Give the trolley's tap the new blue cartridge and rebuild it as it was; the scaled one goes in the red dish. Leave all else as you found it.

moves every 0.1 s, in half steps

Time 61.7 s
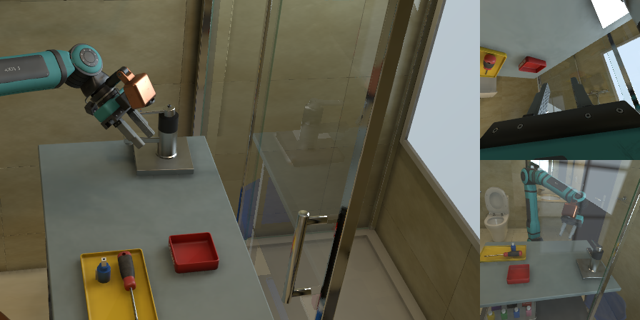C535 R472762643573564474533500594042

R499488668501432497500
R498492667501432498500
R496494648502440498500
R496496622502450498500
R497496580502466498500
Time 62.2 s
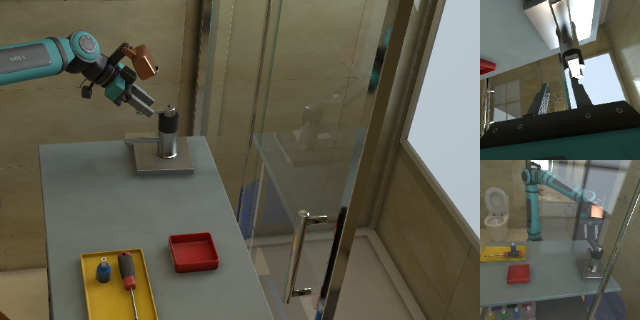C535 R472760675577563507490501600042

R498498544
hold
hold
hold
hold
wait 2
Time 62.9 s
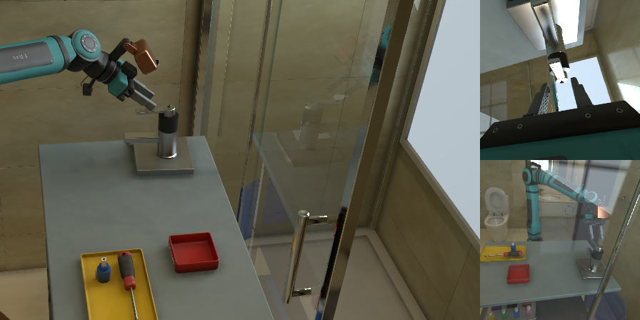C535 R472760681577562514482500598042

R499498496
hold
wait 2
R498498498
R504510501
R512524502500500498500
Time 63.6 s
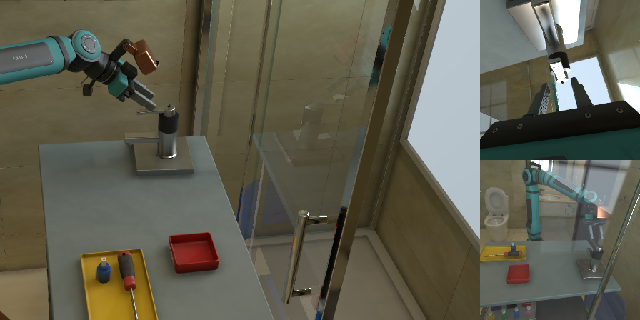C535 R472761680577562514482500598042

R516534503
R514532503
R508520501
hold
hold
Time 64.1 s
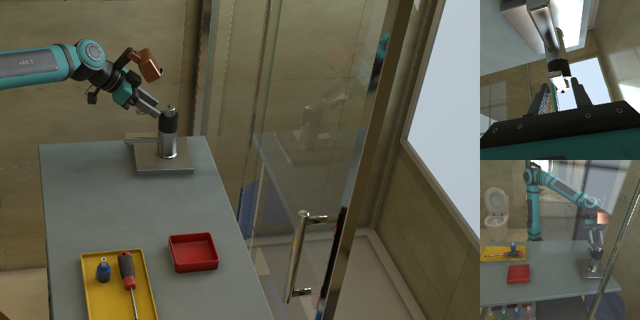C535 R475767681577562514482500598042

hold
hold
R498498498500500500460
R498498498500500500460
R498498498500500500460
R498496498500500500479
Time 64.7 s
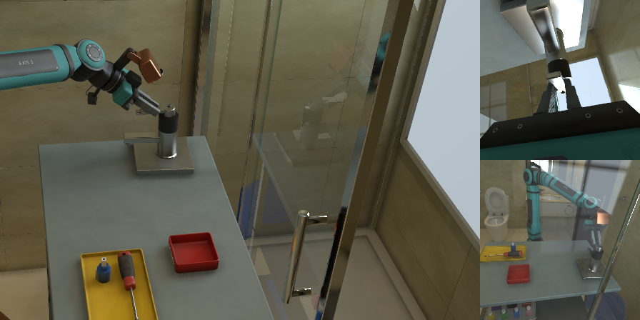C535 R475767681577562514482500598019

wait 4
R498494498
R498490498
R498486498
R498482498
R498480498
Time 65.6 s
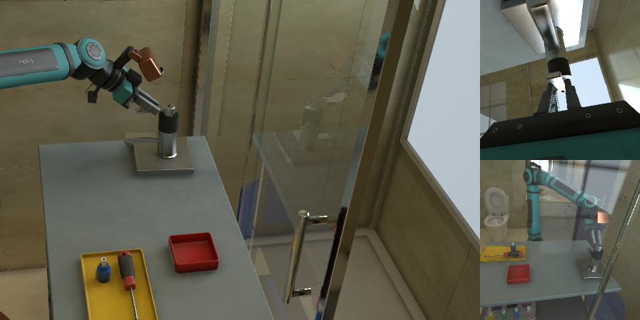C535 R475765681577562514482500598019

R498480498
R498480498
R498482498500500498500
R498482498
R496482497
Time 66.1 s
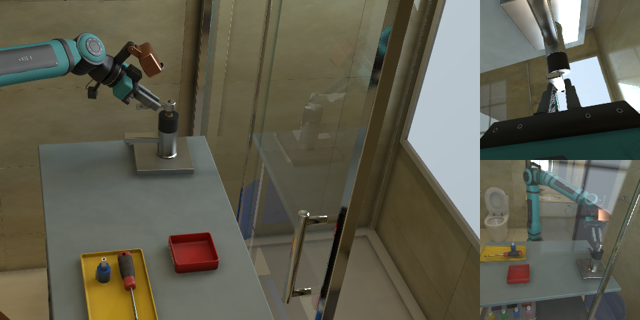C535 R475762681577562514482500598019

hold
hold
R498494500
hold
hold
hold
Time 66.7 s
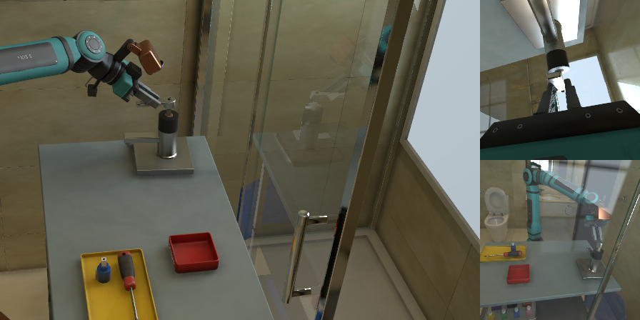C535 R475761681577562514482500598019

R503496472500492498500
R508500445500484498500
R515510409502474498500
R519524387502468498500
R520544385501466496500
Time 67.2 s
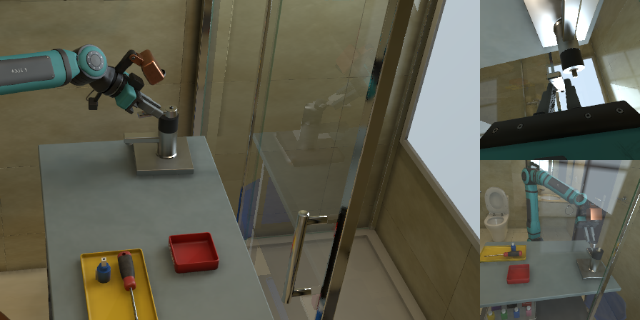C535 R477763670575561524470500595019

R518562390501468496500
R514574407501472496500
R512580420501476498500
R510580434501480498500
R508582446499484497500
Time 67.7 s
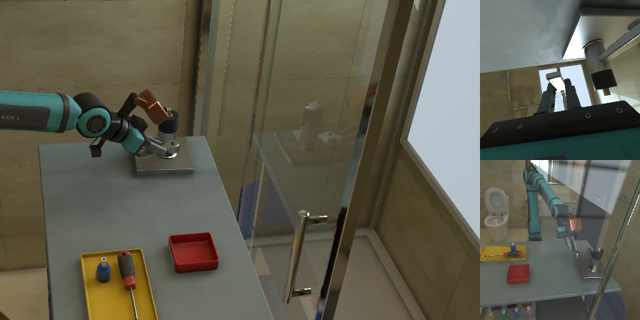C535 R481778651570560540451499587019

R507584456499488497500
R503586472
R501584484
R499576494
R498564496
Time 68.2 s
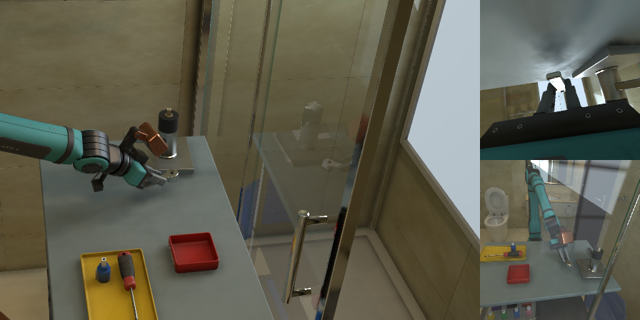C535 R482795645568559543447500585019

R498548499
R498534499
R498520499
hold
hold
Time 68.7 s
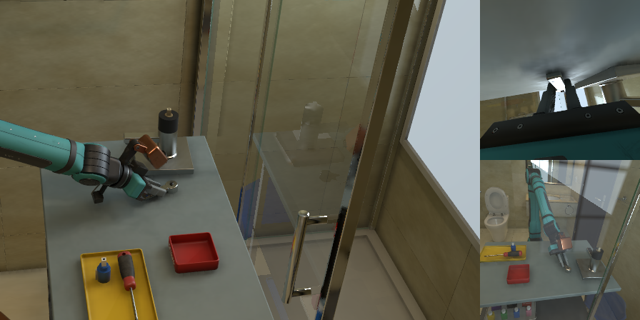C535 R482803645568559543447500585019

hold
hold
R498498499
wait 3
R498498499500500500523
hold
hold
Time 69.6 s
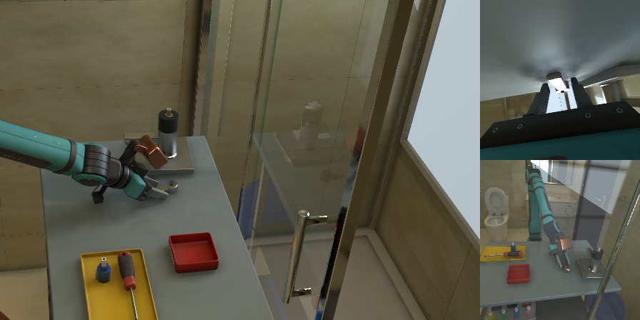C535 R482803645568559543447500585042

R497496501
hold
hold
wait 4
R499496502
hold
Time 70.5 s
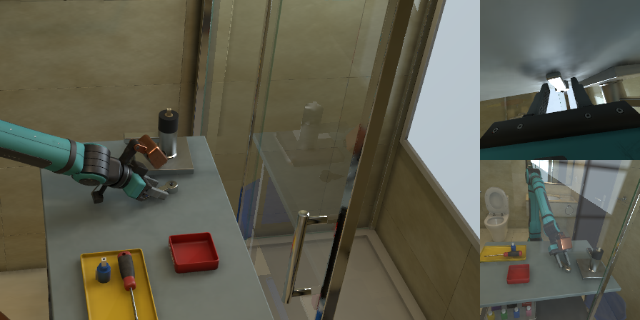C535 R482803645568559543447500585042

hold
hold
R490476496
R484450495
R480414509500498500500
